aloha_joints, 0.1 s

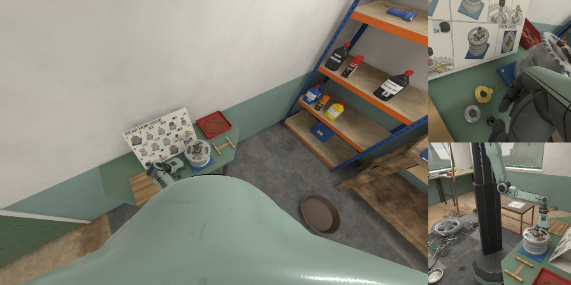R joints -41 8 75 -32 -79 86, 490 231 23, -7 5 -100, 78 -62 -8, 5, tips 22 39 129, 24 74 131, 8 52 89, -14 48 79. Torso joints 827. Base. Head -3 58. Camera 99 -4 992, 53 -3 -85, -5 -100 0
[-0.724, 0.134, 1.309, -0.565, -1.376, 1.493, 0.04, 0.022, 0.039, 0.129, 0.024, 0.074, 0.131, 0.008, 0.052, 0.089, -0.014, 0.048, 0.079, 0.827, 0.000, 0.000, 0.000, -0.055, 1.013]

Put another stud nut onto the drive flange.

[-0.725, 0.140, 1.295, -0.566, -1.379, 1.513, 0.05, 0.021, 0.039, 0.129, 0.024, 0.074, 0.131, 0.008, 0.052, 0.089, -0.014, 0.048, 0.080, 0.827, 0.000, 0.000, 0.000, -0.054, 1.013]
